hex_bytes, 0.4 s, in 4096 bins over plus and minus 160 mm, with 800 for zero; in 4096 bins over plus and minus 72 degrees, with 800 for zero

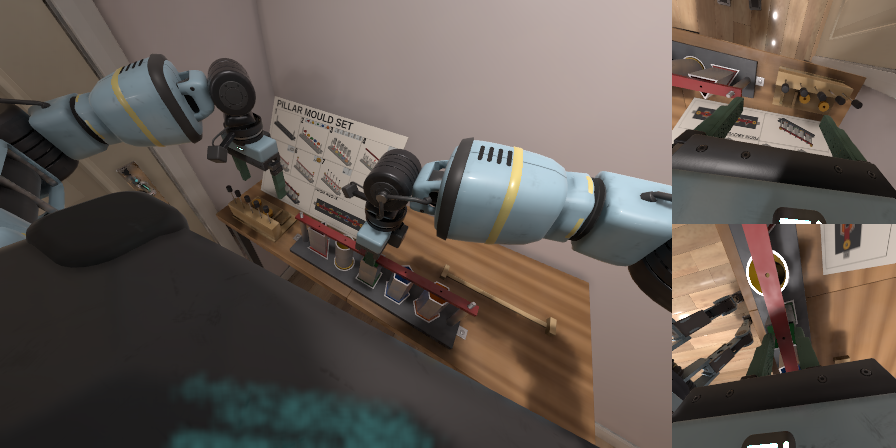R 85 430 266, 0 100 0, 55 0 84, 29. L -174 360 418, 0 100 0, -83 0 56, 107. Base. Head 28 51. Camera 551, 0 77 63, 100 0 0

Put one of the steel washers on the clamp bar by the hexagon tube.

6C07F06F3800802744A7D77A82DABA80880E800A7E800800800800800
